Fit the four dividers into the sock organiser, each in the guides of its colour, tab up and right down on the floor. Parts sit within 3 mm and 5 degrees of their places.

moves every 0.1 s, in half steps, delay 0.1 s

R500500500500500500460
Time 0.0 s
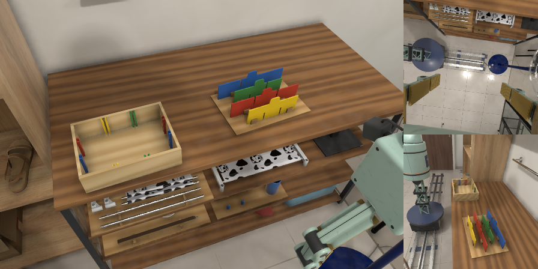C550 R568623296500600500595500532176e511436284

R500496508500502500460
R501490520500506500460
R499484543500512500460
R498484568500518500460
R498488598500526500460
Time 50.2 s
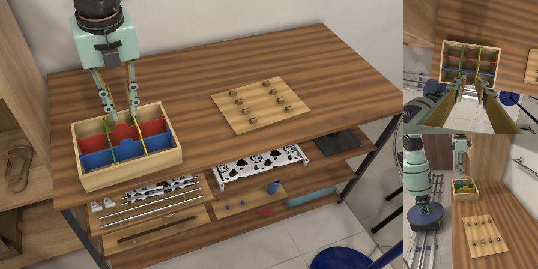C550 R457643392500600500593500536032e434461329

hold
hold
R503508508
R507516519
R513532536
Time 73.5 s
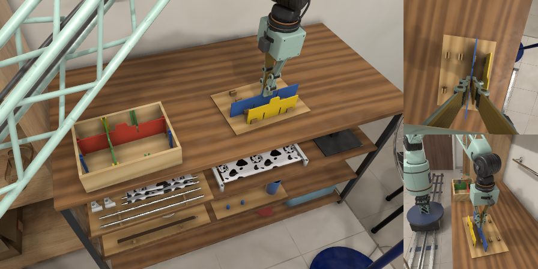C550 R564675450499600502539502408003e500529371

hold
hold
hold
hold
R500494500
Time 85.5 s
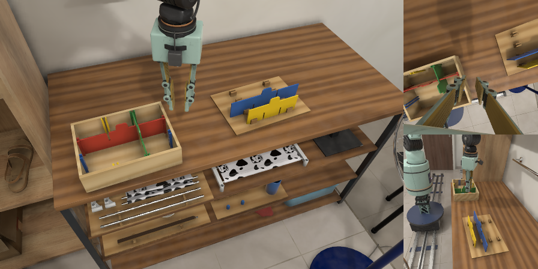C550 R498661420498600499598502482032e464487356

R622502553501550496500
R622502553503550494500
R622504553503552494500
R622502553504552496500
R622504553504550496500
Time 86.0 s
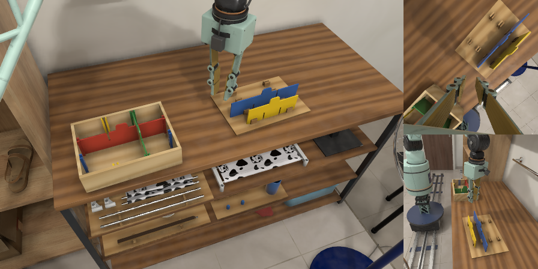C550 R530660435498600498579501439032e481502362

R620506552503550494500
R614512549503548494500
R599522543503542494500
R578524533503532494500
R551520524504522496500
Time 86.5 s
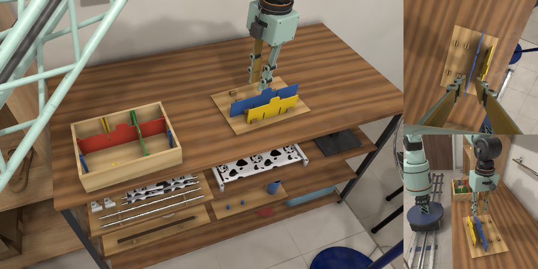C550 R559663447498600498547500412032e497522369

R528514514504512496500
R512506505
R503502503
hold
hold
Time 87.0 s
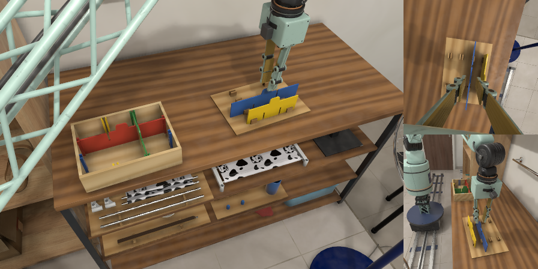C550 R564665449499600500540500408032e498525370

R499510501
R499524501
R499538501
R499540501
R499534501
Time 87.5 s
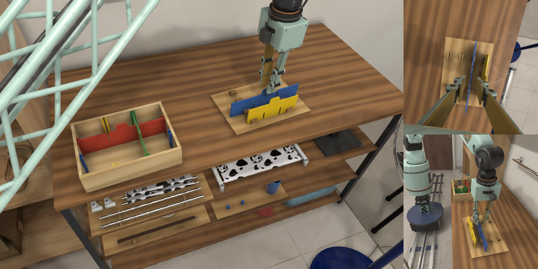C550 R564671450500600500540500408032e499528371

R500524500
R500512500
hold
R500500500
hold
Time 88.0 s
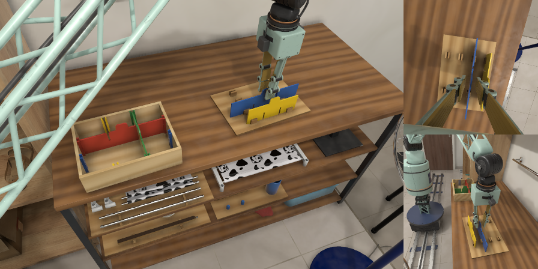C550 R564675450500600500540500408032e500530372

R500500500500500500468
R500500500
hold
hold
hold
hold
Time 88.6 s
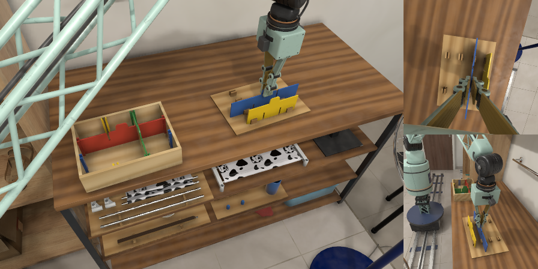C550 R564675450500600500540500408003e500530372

R500498500
R500486500
R500470500
R500442500
R500420500
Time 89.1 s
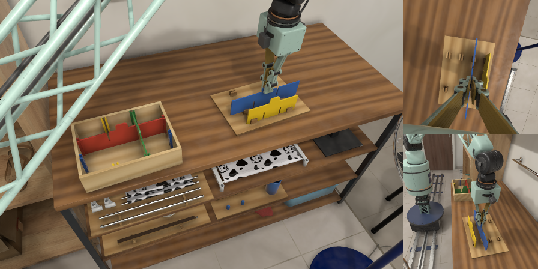C550 R564669450500600500540500408003e498526370

R500404500
R499406499
R488426495499492501500
R475450489499480501500
R453476477499462499500
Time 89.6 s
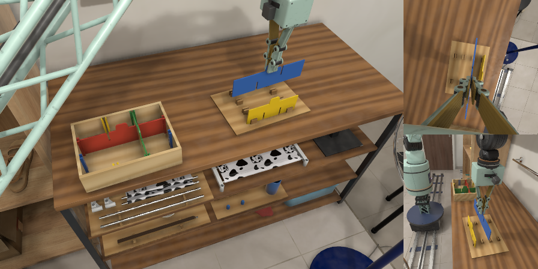C550 R561648449500600501546501411003e493514365

R433490467499446499500
R413498456500432500500
R401498449499422501500
R395498446499418501500
R394498447497416503500
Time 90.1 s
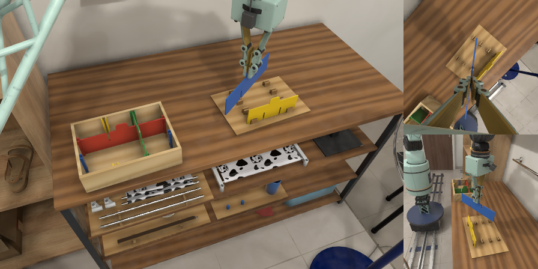C550 R539647437502600503590499456003e479495357

R394498447494416503500
R395498446494416503500
R392500446497414503500
R394500445499414504500
R394498447497416506500
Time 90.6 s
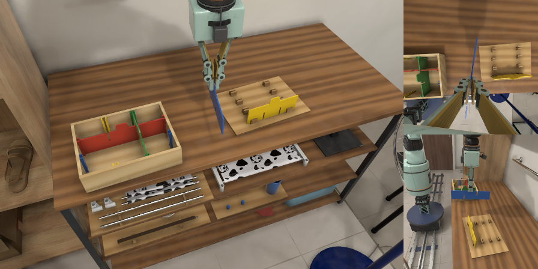C550 R511647422501600503594498533003e464480348

R397498447496416504500
R394500447496416504500
R392500446496416504500
R394500447496416504500
R397500447496416504500
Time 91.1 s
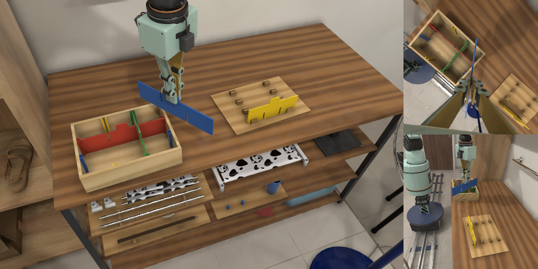C550 R483647408499600502543498590003e449470340

R395502446497416506500
R395506449497418506500
R408514455497426506500
R426518463496440504500
R451518474496458504500
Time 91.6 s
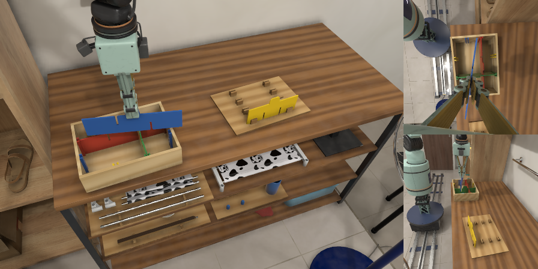C550 R458650395498600500475500597003e437465336

R470512486497474503500
R486506495
R496502499500498503500
hold
R501500501
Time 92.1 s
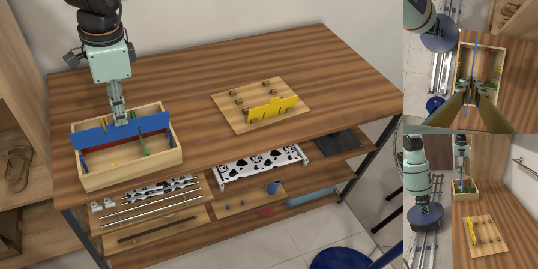C550 R454651392496600499464500593003e436465337

hold
hold
R501512501
R501524501497500500500
R501528501
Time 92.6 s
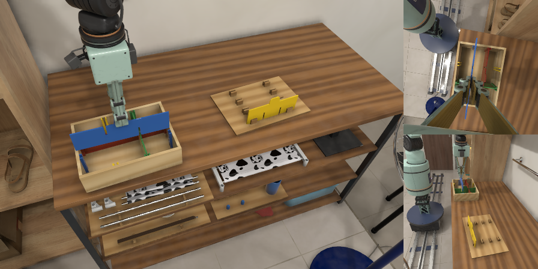C550 R454654393496600498464500593003e437467340

R500524500
R501518501
R506514503
R504512501
R501514501
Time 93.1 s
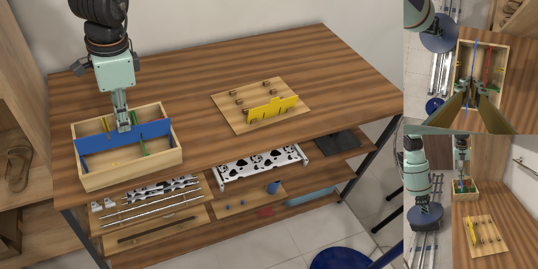C550 R455659393496600497464501593003e439470344

R497520500503500497500
R496526499503500494500
R496532499503500494500
R497536500500500497500
R499536499
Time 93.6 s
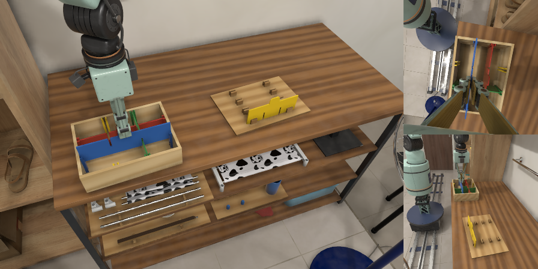C550 R454666393500600499464501593003e439473350

R499536499
R499536499
R499530499
R499520499
R500510500
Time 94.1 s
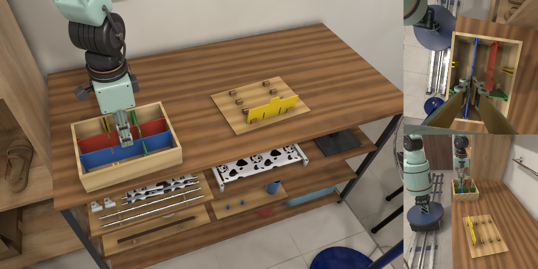C550 R454675393500600499464501593003e441479357

R500504500
hold
hold
R500502500500500500526
hold
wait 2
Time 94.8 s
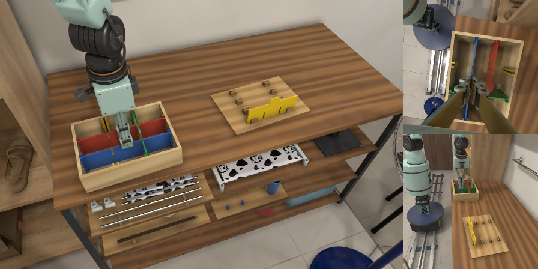C550 R454675393500600499464501593015e441479357

hold
hold
R500492500
R500482500
R500464500
